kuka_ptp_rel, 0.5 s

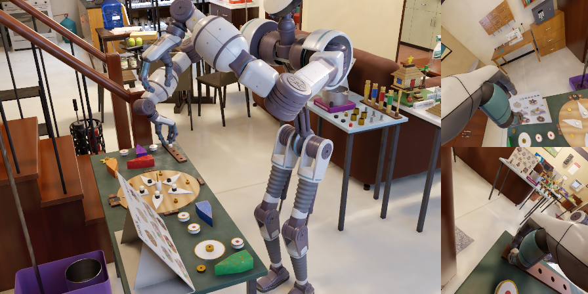R joints 8 81 -26 101 89 -97 -157, 315 -604 833, 0 0 -100, -99 16 0, 10, tips 22 39 153, 30 68 154, 6 71 154. L joints 100 26 -58 103 58 -108 62, 694 6 1370, -1 0 -100, -100 0 1, 50, tips 22 -23 153, 30 -93 155, 6 -93 154. Torso joints 547. Camera 1435 1262 1819, -56 -70 -43, -77 64 -3

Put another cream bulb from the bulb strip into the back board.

R: PTP_REL {A1 1.65, A2 1.76, A3 1.28, A4 4.09, A5 1.60, A6 -2.91, A7 1.84}
R: GRIP(0.0)
R: SET_thumb({thumb_x 0.2, thumb_y -4.2, thumb_z 1.3})
R: SET_index({index_x 0.4, index_y 2.4, index_z 0.4})
L: PTP_REL {A1 -0.04, A2 0.02, A3 -0.01, A4 -0.05, A5 -0.01, A6 0.06, A7 -0.05}
L: GRIP(50.7)
